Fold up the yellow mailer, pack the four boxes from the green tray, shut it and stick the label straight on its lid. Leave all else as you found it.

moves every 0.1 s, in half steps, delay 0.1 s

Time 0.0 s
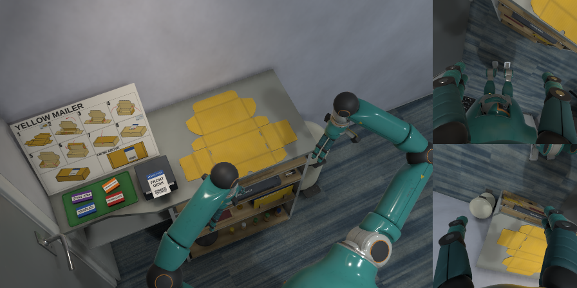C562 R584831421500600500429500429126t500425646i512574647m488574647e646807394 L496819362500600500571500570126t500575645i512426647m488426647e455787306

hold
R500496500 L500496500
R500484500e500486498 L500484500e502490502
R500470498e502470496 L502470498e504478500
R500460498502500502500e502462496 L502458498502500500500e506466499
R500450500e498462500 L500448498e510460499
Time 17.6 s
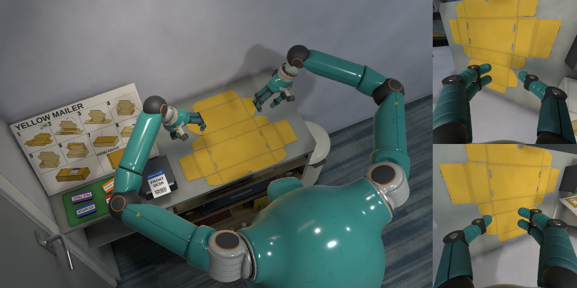C562 R535832462461591485415458468044t500469645i512530646m488530646e624792440 L470832437540590516416543467045t500532645i512469646m488469646e425797358

R508590526 L493594517
R508594524502502500500 L493596515500502500500
R508586524502502500500 L496586513
R505568517 L498566512500500502500
R503548509500502500500e494516497 L501548508
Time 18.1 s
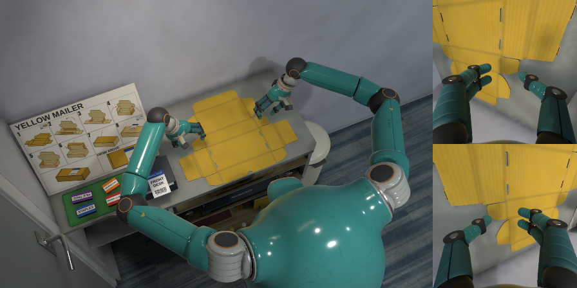C562 R538855469460591486415458469044t500469645i512530646m488530646e624804438 L469856441540591514415542468045t500532645i512469646m488469646e429808360

R499534504 L501534504
R498528502 L502528500
R496520499 L502520500
R498514498t500498501
Rt500496501
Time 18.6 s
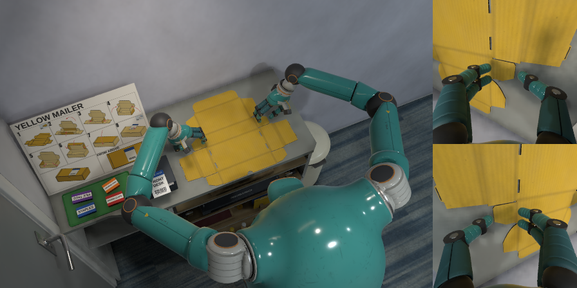C562 R537862470460591487415458469042t500471644i512530646m488530646e623805438 L469862441539591515415541468044t500530645i512469646m488469646e430810360

hold
Rt500494502 Lt500502501
R491510494 L509506504t500503501
R481508493t500493502 L519508505t500503502
R473508489t500493502 L527508509t500504502
R473510489t500493502 L527508509
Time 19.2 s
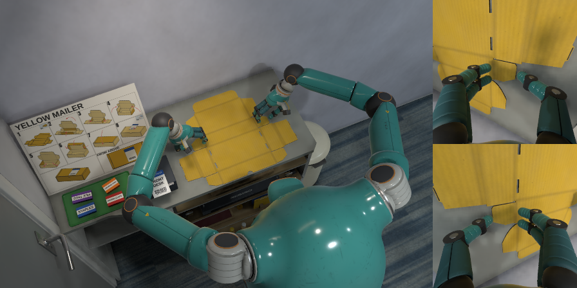C562 R535861469461591487414459469043t500470645i512530646m488530646e621805439 L471862442538591515415541468043t500529645i512469646m488469646e431810361

R479510490 L521508508t500505502
Rt500496502 L515510505
R489512494t500499502 L511510504
R491508494t500500502 L511508504
R491504494t500502502 L511502504t500499501
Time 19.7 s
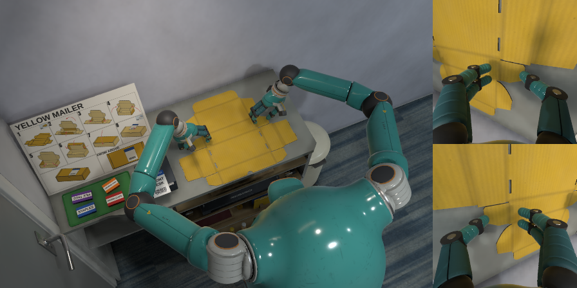C562 R533860468462592487414460469049t500464646i512530646m488530646e619805439 L473862443537592514414540467048t500534646i512469646m488469646e432810363

R491502494t500503501 L511500504
R491498494t500505500 L510496502t500497500
R491494496t500506500 L508492501t500496499
R492488497 L508486501t500494499
R491482494t500508499 L509478504t500493499
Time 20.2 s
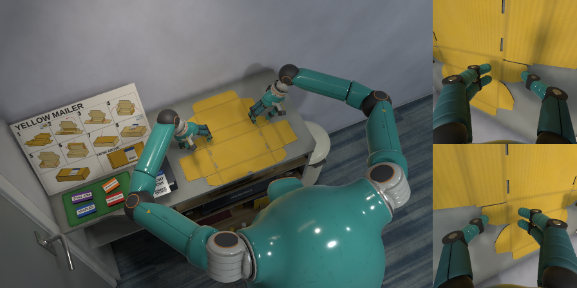C562 R532860468462591486414459469051t500462647i512530646m488530646e619804439 L474861443538592514414540467051t500537647i512469646m488469646e432810363

R493484495t500510498 L509482504t500491499
Rt500511498 Lt500490498
Rt500512497 Lt500489498
Lt500488498
Rt500512497 L508500501t500487498
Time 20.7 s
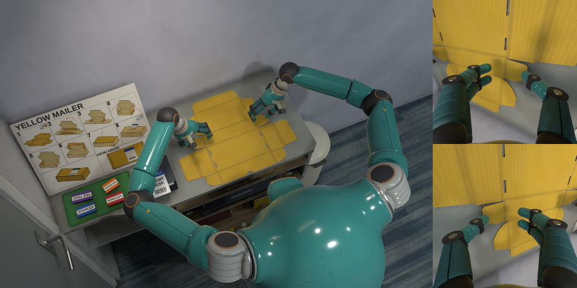C562 R532857468461591487414459469049t500464646i512530646m488530646e619803439 L474858443538592514414540467050t500537646i512469646m488469646e432808363

Rt500513497 Lt500487498
R491500494t500513498 Lt500486498
Rt500513498
Rt500513498 Lt500485497
R489498494 L511498504
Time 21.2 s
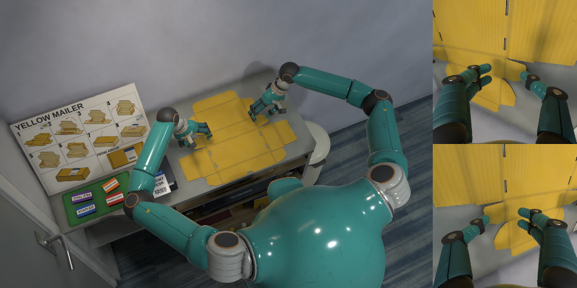C562 R533857468462591487414459469047t500466646i512530646m488530646e619803439 L474858443537592514414540467048t500535646i512469646m488469646e432808363

R481484491497500506500t500514497 L519486505503500492500t500485497
R472474489496500511500 L529476509504500487500t500485497
R466480486492498523500 L534480512508502477500
R464494485488498532500t500515498 L538494513512502470500t500485497
R460508485486500534500 L540510515512500466500
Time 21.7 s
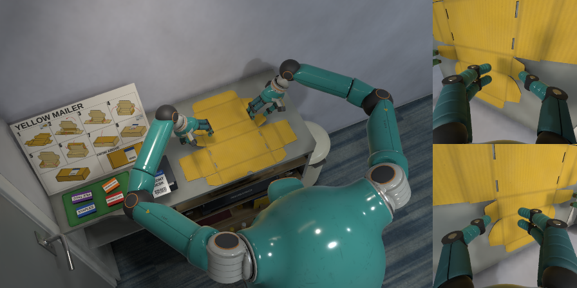C562 R529850467454587485418451471040t500473643i512530646m488530646e620804439 L477851444545587518418549469038t500525643i512469646m488469646e432809363

R458516484487500530500t500502502 L536514515510500469500t500500501
R460510485t500491504 L534508514507500481500t500509505
R464512485499500508500t500486505e482510499 L536512513t500514505e514510511
R470524488t500484504 L530524512500500498500t500516505
R479534492t500484504 L521534508t500516504
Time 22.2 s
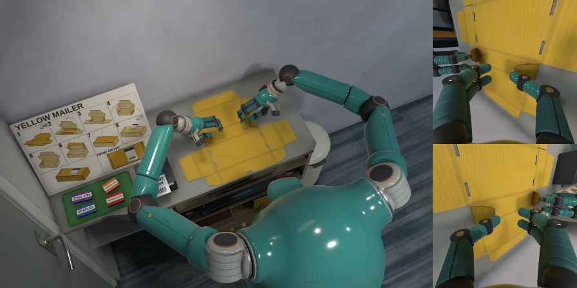C562 R518854463440577479427436474037t500476645i512530646m488530646e617810438 L488855449559577523428564473037t500524644i512469646m488469646e435815363

R485532493t500488502 L515532507t500512502
R494518497t500491501 L506520501t500509501
R509490504t500493500 L491490494
R527470509 L476468488
R549458511 L457458478
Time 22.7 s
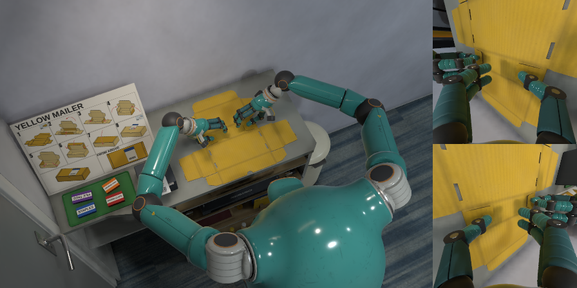C562 R518856463440577479428436474048t500465646i512530646m488530646e618811437 L489857449560577522428564472048t500535646i512469646m488469646e435816363

R565468499501500496500t500501500 L450468459499500504500t500499500
R571494466502500490500t500504499 L468494429496500509500t500496499
R567514433505500485500t500505499e572480484 L490512407493500515500
R565522418505500481500 L502522395491500519500t500497499
R566522414505498481500t500502500 L505522393493500519500e465480435
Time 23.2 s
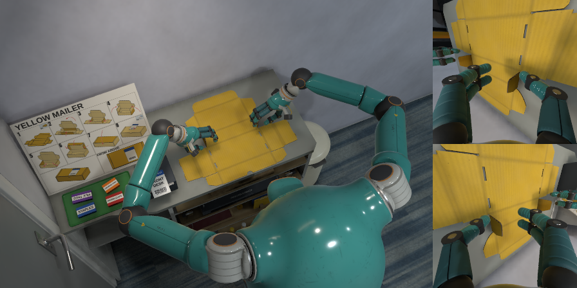C562 R535853454446582482422443473046t500467645i512530646m488530646e635805434 L481854431552583520423556470046t500533646i512469646m488469646e424812348

R563522418505498483500 L506522397493502517500t500499500
R556522425505500483500 L507522406491502515500
R541522442502500486500 L504522430494500513500
R525522464501500492500 L504524456496500509500
R509526481501500496500 L504526478
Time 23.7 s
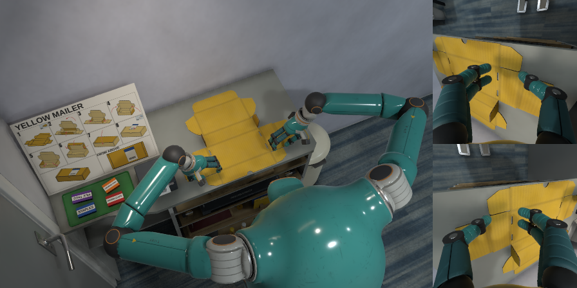C562 R549859435459590486415457470045t500468645i512530646m488530646e646803429 L482859407540590516416543468045t500532645i512469646m488469646e419809335

R501526492 L505524493
L504516501
R498510498
R498510498498498500500 L502510500
Rt500496501 Lt500503501
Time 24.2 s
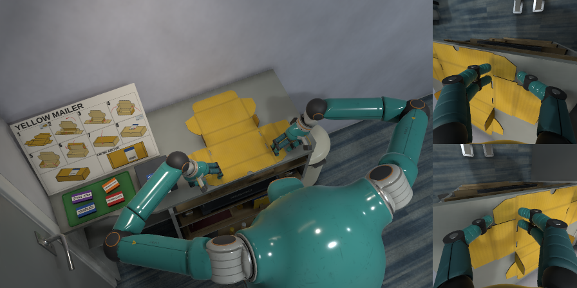C562 R550862434460591487414458470042t500471644i512530646m488530646e646804429 L483862406538591515415541468043t500529644i512469646m488469646e419810335

Rt500495502 Lt500504502
R494508497 L506508501t500505502
R487508496t500494502 L513508504
R479508492t500494502 L521508506t500506502
R475510492t500494502 L525510508
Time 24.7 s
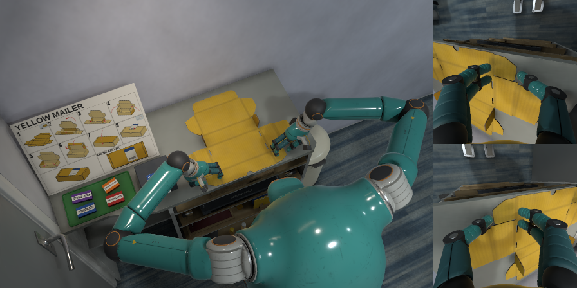C562 R548862433461591487414459469043t500470644i512530646m488530646e644804430 L484862406538591515415541468043t500530645i512469646m488469646e420810336

R475510492t500493502 L523510508
Rt500494502 Lt500505502
R489512496t500497502 L511512504
R491510496497500504500t500499502 L509510504t500501502
R491506496 L509506504
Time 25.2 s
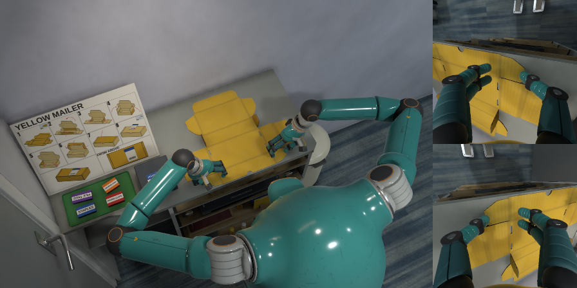C562 R546861432462592488414460469048t500465645i512530646m488530646e641805431 L486862407537592515414540467048t500535646i512469646m488469646e421811339

R491502496t500501502 L509502504t500499501
R492498499 L509498504t500498501
R492496499t500504501 L508494503t500496500
R494492499t500505500 L508490503t500495500
R492486497t500506499 L508484503t500493499
